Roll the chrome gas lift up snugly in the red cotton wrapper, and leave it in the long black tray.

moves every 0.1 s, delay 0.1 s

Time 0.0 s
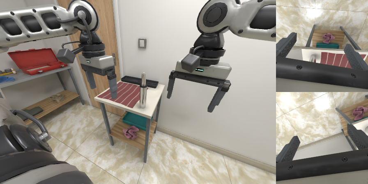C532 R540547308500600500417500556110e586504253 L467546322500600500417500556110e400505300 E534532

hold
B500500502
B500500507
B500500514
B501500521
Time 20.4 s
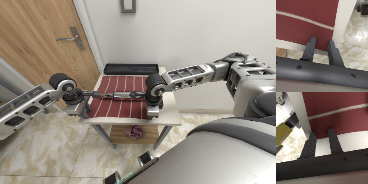C548 R515609306500600500504500600028e586547319 L435609308500600500496500400028e396559248 E472548

R500501492500500500491 L500501492500500500494
R500501489500500500491 L499501490500500500494
R500501488500500499495 L499501489
R501501488 L499501489
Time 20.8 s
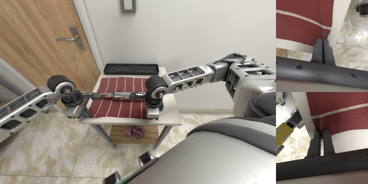C548 R515609303499600501504499600008e585547319 L435609305500600501496501400003e394560245 E472548

R501501489 L499501489
R501501492499500500500
hold
L499501499
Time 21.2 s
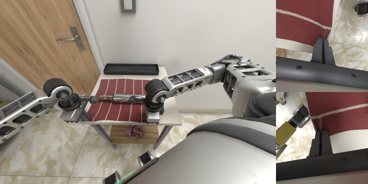C548 R515609299500600501504499600002e584549320 L435609301500600501496501400003e393560243 E472548

hold
R501501498499500500500 L499501498499500500500
R500500492496500500500 L499500492496500501500
R500498484492500500500 L499498486492500501500
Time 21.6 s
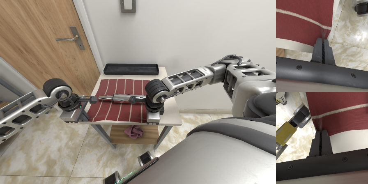C548 R515609299500600500504500600002e584549319 L435609301500600500496500400003e392560243 E472548

R500497481490500500500 L499497483490500500500
R500495483491500500500 L499495484491500500500e498493502
R500490493494500500500 L499489493494500501500e497486506
R500485503 L500482503e498483509
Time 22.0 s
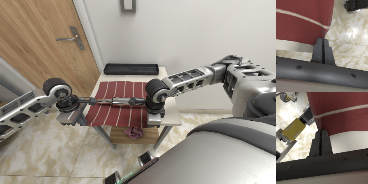C548 R515608292499599488504512599002e584549319 L435608294500599487496487401003e392559243 E472548

R501480509 L501477509500500500500e498478511
R501475511 L500473512e498470513
R501470517 L500468518e502468517
R501468524 L501464525e508469521
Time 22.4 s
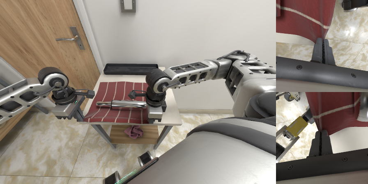C548 R515599295499599486504514599002e585544320 L435598297499599486496486401003e391548248 E472548

R501470529 L501466532e514468525
R501474534 L501471538501500500500
R502482538504500499500 L501479543505500500500
R502490540508500499500e499490501 L501487546509500500500
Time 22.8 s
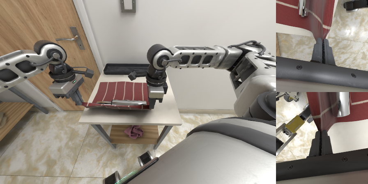C548 R515586307499599485504515599002e587538320 L435584311500599486496486401003e397535258 E472548

R501500541510500500500 L501499547510500500500
R501509541510500500500 L501511547509500500500
R501520535 L502524541
R501527527 L501533533
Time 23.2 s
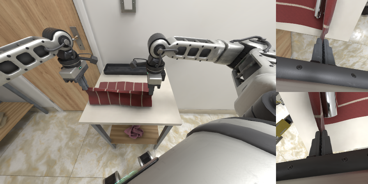C548 R516585325500600498504502600002e588536320 L436583331500600498496498400003e406533266 E472548

R501530516501500500500 L501538520
R500528506 L500538507
R499523499 L500533498
R499518496 L499526493
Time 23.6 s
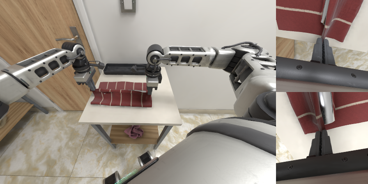C548 R516598333500600500504500600002e587540320 L437597340500600499496499400003e416540271 E472548

R500514493 L499519488
R500511493 L500514486
R500513498 L500510489
R500515503500500500511 L500508492500500500510
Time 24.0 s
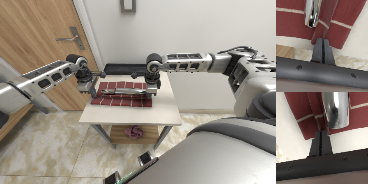C548 R516604331500600500504500600002e587542319 L436606336500600500496500400003e412544268 E472548

R501511503
L499501499
hold
hold
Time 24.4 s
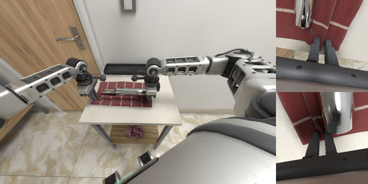C548 R516609332500600500504500600013e586544319 L436609334500600500496500400013e410546267 E472548

L500500500
hold
hold
hold
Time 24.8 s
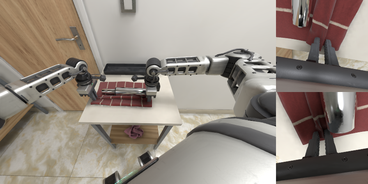C548 R516609332500600500504500600013e586544319 L436608334500600500496500400013e410546267 E472548

hold
hold
hold
hold
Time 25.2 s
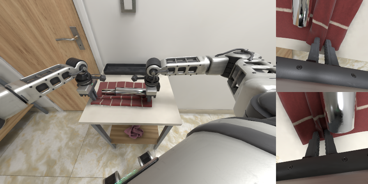C548 R516609332500600500504500600013e586544319 L436608334500600500496500400013e410546267 E472548

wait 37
R500500500500500500505 L499500500500500500506
R504498502 L496498502
R509494503 L491494504
R514488503 L486488504
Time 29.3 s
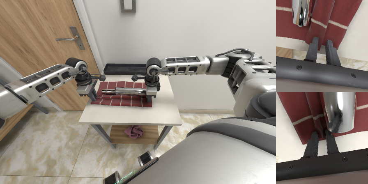C548 R517608332500600500504500600018e587544319 L435608334500600500496500400019e410545267 E472548

R515481501 L483482503
R506468495 L486477500
R494460488501500500512 L490473496
R480468481503500500500 L491474494
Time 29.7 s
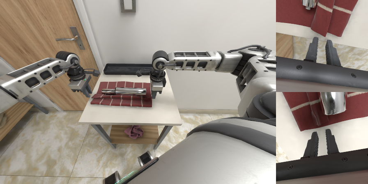C548 R521599332500600500504500600018e592539316 L429601335500600500496500400019e408541266 E472548

R470482477506500499524e473498518 L491476493
R464493475507500499500e462503521 L488478490
R461499474508500500515e455506521 L485480486
R460502473508500500500 L485483484
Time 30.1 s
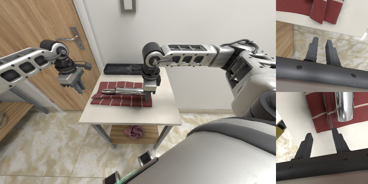C548 R510590322500600508504492600045e581539323 L425590332500600500496500400019e402536263 E472548

R461503474508500500504 L484485484
R464508476506500500500 L483486483
R467513479503500500500 L484488483
R472516483501500500500 L487490486
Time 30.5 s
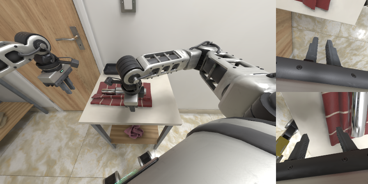C548 R493591311501598520504480598064e558542330 L418582324500600500496500400019e395533256 E472548

R479516487 L491493490
R489509492 L495496495
hold
R500500500
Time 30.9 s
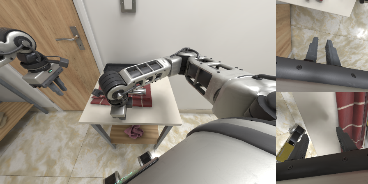C548 R483597305501598521504479598064e545547330 L413579320500600500496500400019e391532252 E472548

hold
R500503501
R500515503
R501526506
